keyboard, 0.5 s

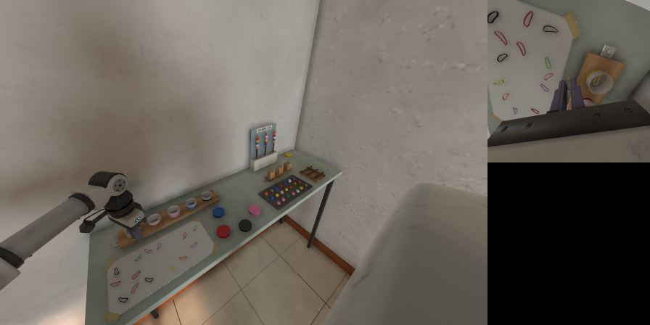R -369 500 354, 0 100 0, -92 0 39, 9. Base. Camera 551, 0 51 86, 100 0 0

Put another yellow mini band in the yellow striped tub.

> a39 r6 w34 q28 x3
